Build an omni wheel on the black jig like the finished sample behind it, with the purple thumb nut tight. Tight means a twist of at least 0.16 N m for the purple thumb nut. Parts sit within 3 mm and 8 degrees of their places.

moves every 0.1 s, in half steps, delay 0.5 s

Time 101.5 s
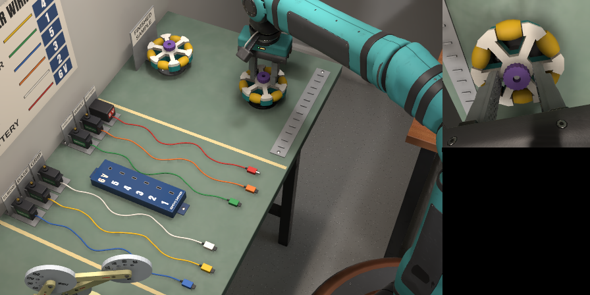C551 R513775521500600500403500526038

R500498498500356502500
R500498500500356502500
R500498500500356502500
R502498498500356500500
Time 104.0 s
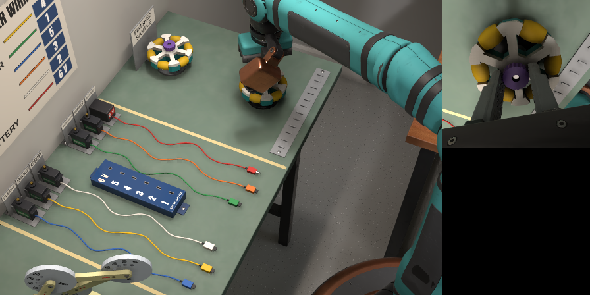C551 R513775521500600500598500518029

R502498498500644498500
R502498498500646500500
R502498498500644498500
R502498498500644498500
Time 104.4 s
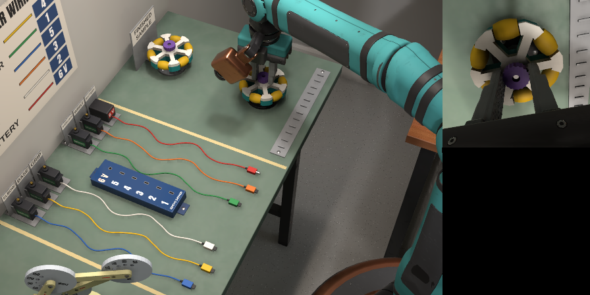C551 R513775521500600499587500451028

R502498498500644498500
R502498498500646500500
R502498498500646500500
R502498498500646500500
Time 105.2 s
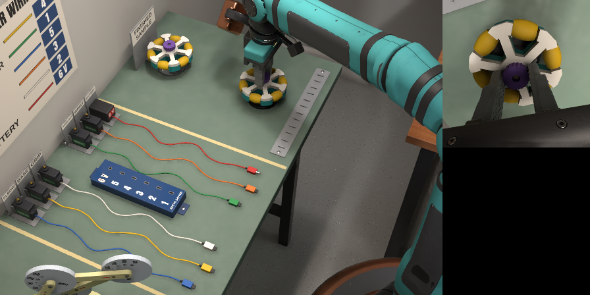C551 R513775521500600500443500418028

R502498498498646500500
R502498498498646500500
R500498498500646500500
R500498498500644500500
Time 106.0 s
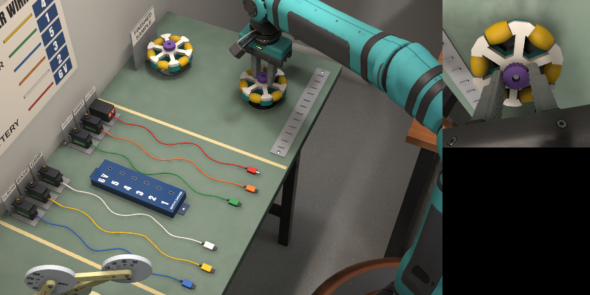C551 R513775521500600500424500565028

R500498498500600500500
hold
hold
hold
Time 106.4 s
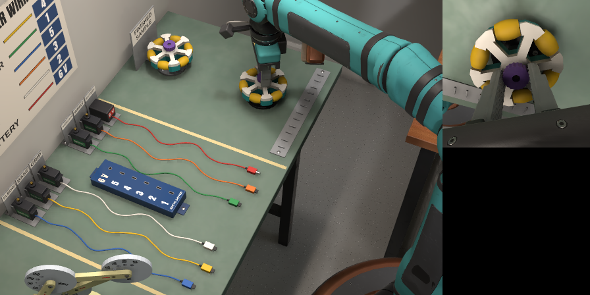C551 R513775521500600500497500600028

hold
hold
R500498500500482500510
R500498500500458500500
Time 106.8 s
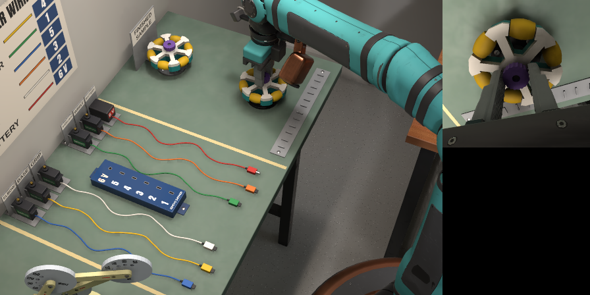C551 R513775521500600500556500583028

R500498498500420500500
R502496498500388500500
R502496498500368500500
R502498498500358500500
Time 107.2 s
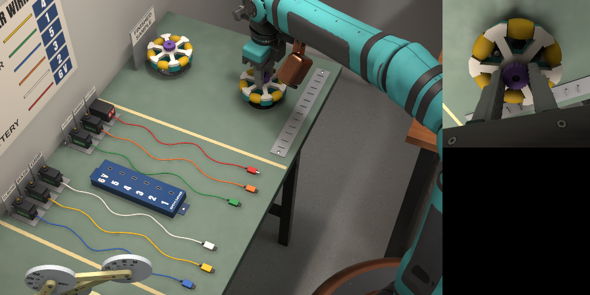C551 R513775521500600500557500582028

R500498498500356502500
R500498498502356502500
R500498498502356502500
R502498498502356500500
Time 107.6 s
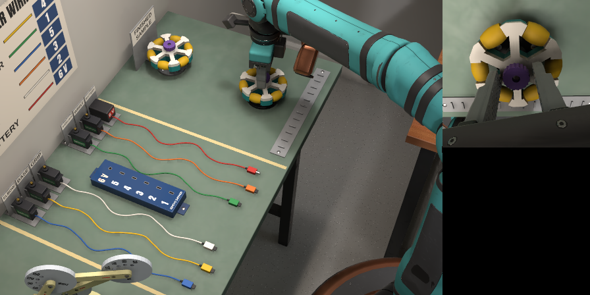C551 R513775521500600499514500599038

R502498498502356500500
R502498498500356500500
R500498498500356500500
R500498498500356500500
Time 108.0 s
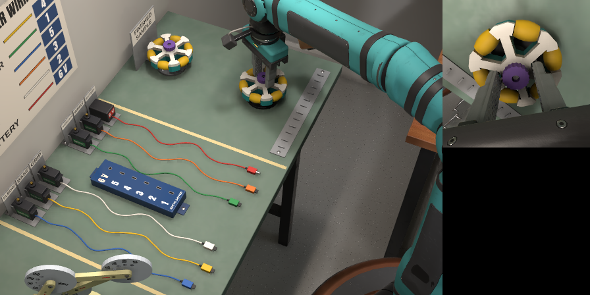C551 R513775521500600499437500578038

R500498498500356502500
R502496498500356502500
R502496498500356502500
R502496498500356502500
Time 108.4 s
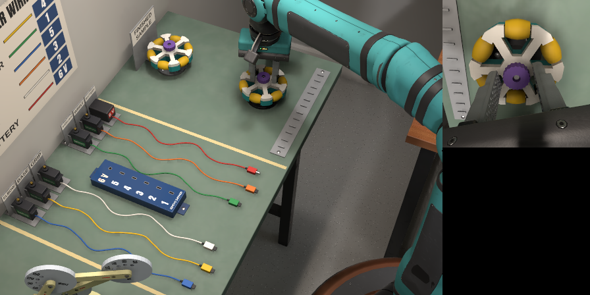C551 R513775521500600500400500506038

R500498498500356502500
R500498498500356500500
R500498498500356500500
R502498498500356500500
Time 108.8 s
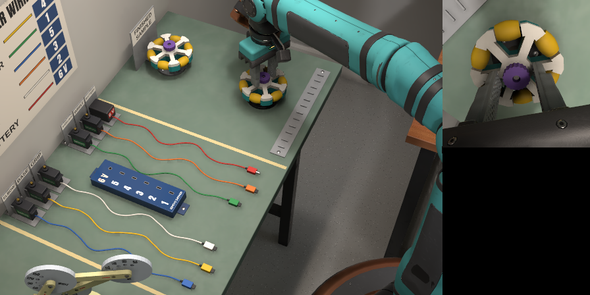C551 R513775521500600500428500430038

R502498498500356502500
R502498498500356502500
R500498498500356500500
R500498498500356500500
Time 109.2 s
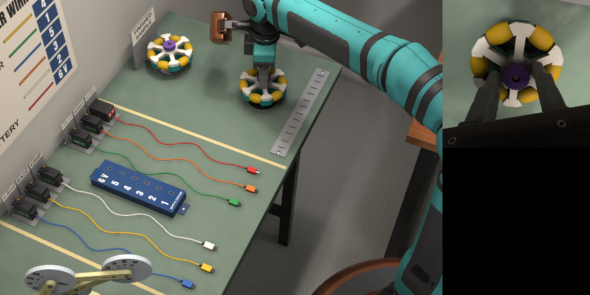C551 R513775521500600500503500400038

R500498498500356500500
R502498498500364500500
R502498498500402500500
hold
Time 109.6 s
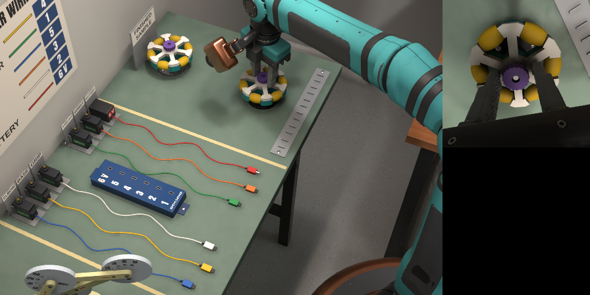C551 R513775521500600500576500435038

hold
R500498500500496498500
hold
hold
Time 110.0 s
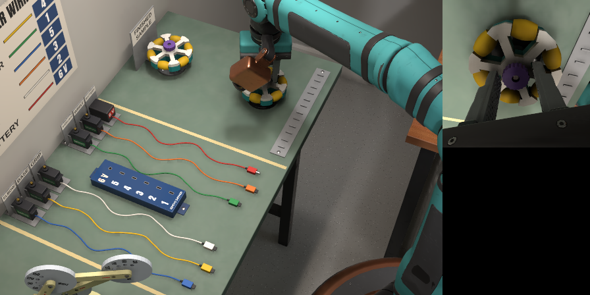C551 R513775521499600500600501510038

hold
hold
R500496498500520500479
R500496498500542500500
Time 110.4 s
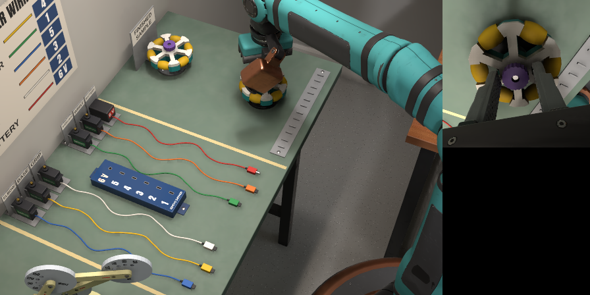C551 R513775521500600500597500524038

R500498498500580500500
R502498498500608500500
R502498498500630500500
R502498498500638500500
R502498498500640500500
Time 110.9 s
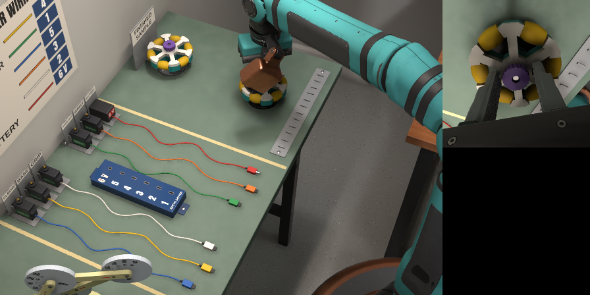C551 R513775521500600500598500522038

R502498498500640500500
R500498498502640500500
R500498498502640500500
R500498498500640500500
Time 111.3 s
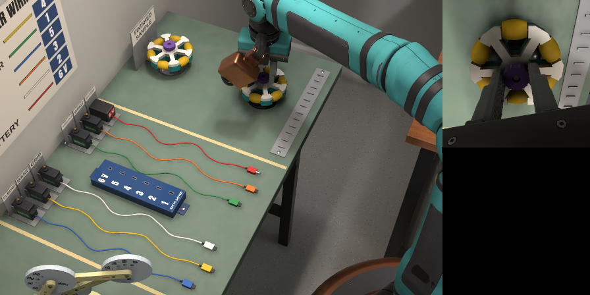C551 R513775521500600500595500469029

R500498498500640500500
R500498498500640500500
R500498498500640500500
R502498498500642500500
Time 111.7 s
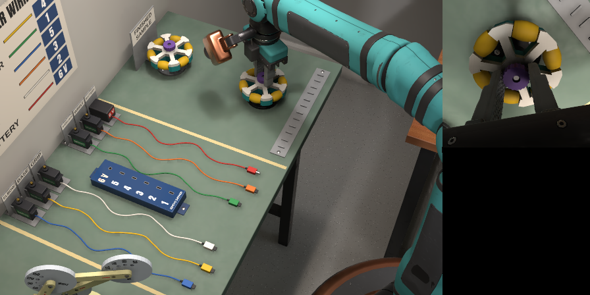C551 R513775521500600500543500410029

R502498498500642500500
R502498498500640500500
R502498498500640498500
R502498498500640498500
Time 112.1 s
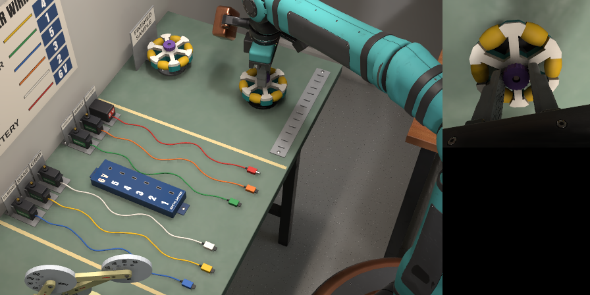C551 R513775521500600500465500406029

R502498498500640500500
R502498498500640500500
R502498498500640500500
R502498498500630500500
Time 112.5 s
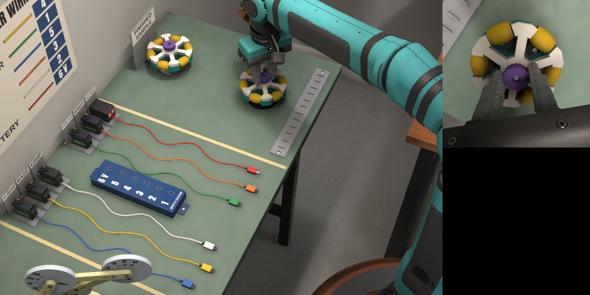C551 R513775521500600500408500461029

R502498498498616500500
R502498498498598500500
R502498498500584500500
R502498498500570498500
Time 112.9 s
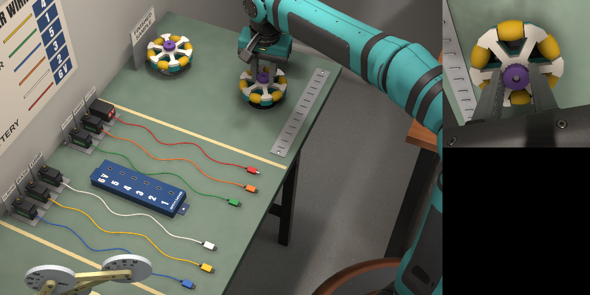C551 R513775521500600500408500540029

R502498498500558498500
R502498498498538500500
hold
hold
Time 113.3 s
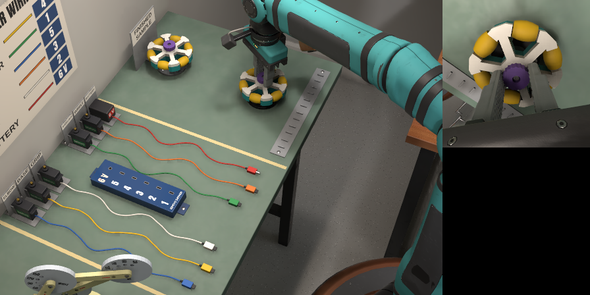C551 R513775521499600500455500589029

hold
R500498498500502500500
hold
hold
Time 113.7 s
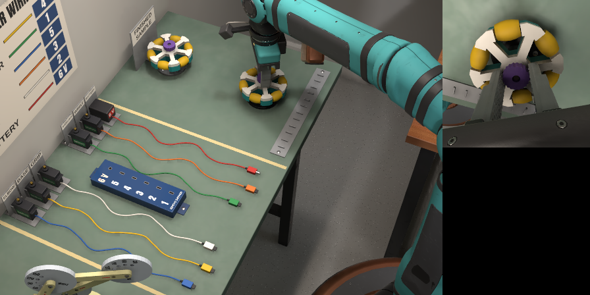C551 R513775521500600500488500599029

hold
R500498498500520500500
R500498498500536500500
R502498498500536500500
R502498498
hold
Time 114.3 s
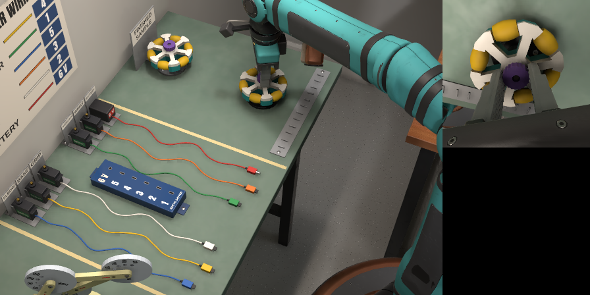C551 R513775521500600500491500600029

hold
hold
R502498498500500500500
hold
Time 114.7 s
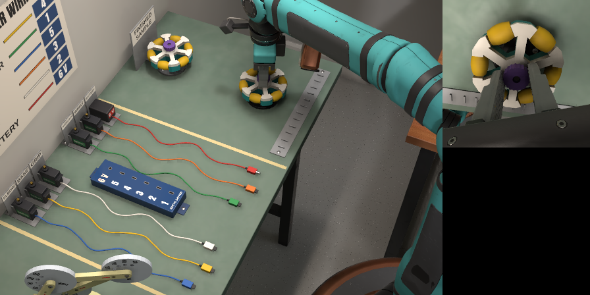C551 R513775521500600500505500600029

hold
hold
R500498498
hold
hold
hold
R502498498500500500522
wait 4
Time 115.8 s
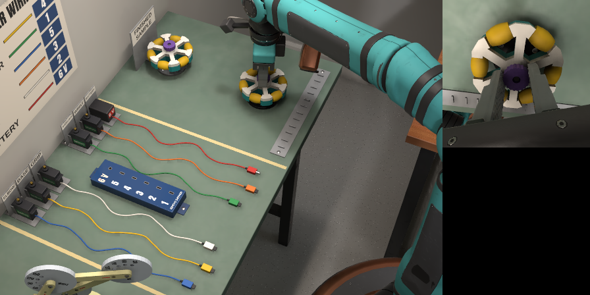C551 R513775521500600500507500600028

R502486498500502500500
R502470498500504500500
R502452498506502502500
R502438498514500507500
R509428488525498515500
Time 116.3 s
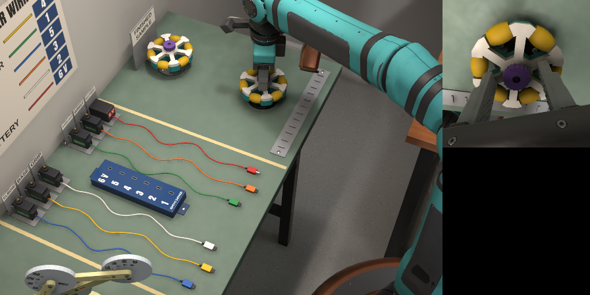C551 R513775521500600500507500600050

R517418473539498526500
R528412457551498532500
R535412444556500537500
R535422446549502532500
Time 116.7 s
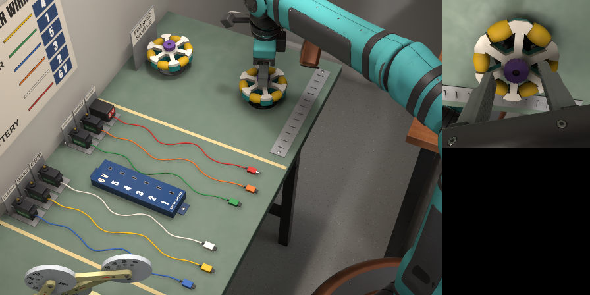C551 R513771521499600501508499600050

R530440453535502526500
R521462469521502515500
hold
hold
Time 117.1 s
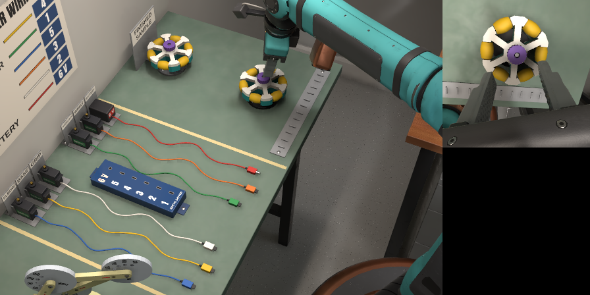C551 R516758517485596522509479597050

R502496498
hold
hold
hold
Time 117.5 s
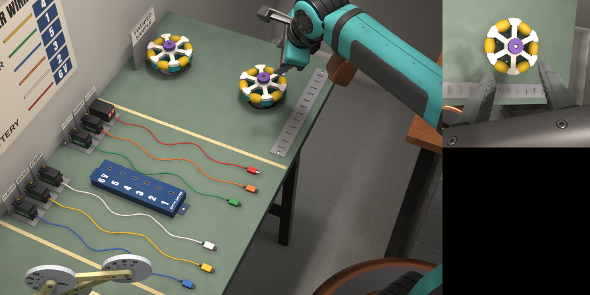C551 R521749510472587540514462591050

hold
hold
hold
hold
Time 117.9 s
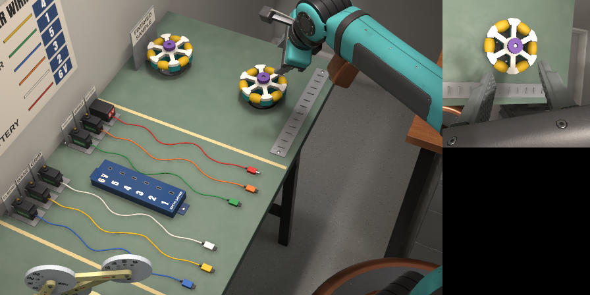C551 R521748510472587541514461591050

hold
hold
hold
hold
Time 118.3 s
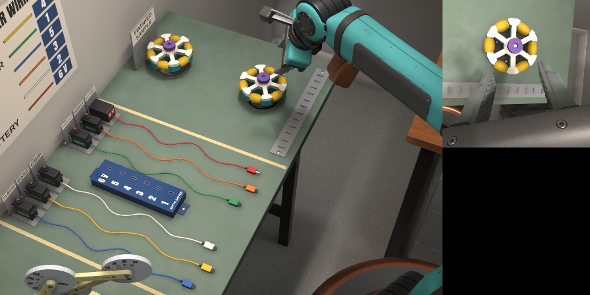C551 R521748510472587541514461591050

hold
hold
hold
hold
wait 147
done
